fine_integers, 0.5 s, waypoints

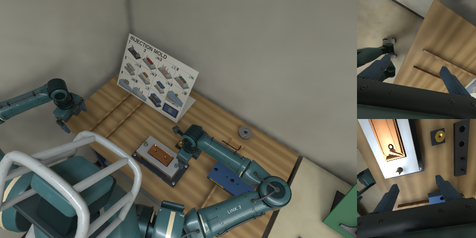R 362 -227 135, 0 1 -100, 92 -39 0, 81. L 406 280 164, 0 0 -100, 99 -16 0, 110. Base. Camera -19 -206 1042, 53 5 -85, 21 -97 7
36186,-22658,13526,-26188,-17269,-87,8148,40630,28037,16377,23919,20345,76,10998,0,0,0

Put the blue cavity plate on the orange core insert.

34785,-41706,10459,-26204,-17286,-40,11000,40614,28035,16385,23924,20351,87,10998,-4,-6,-3
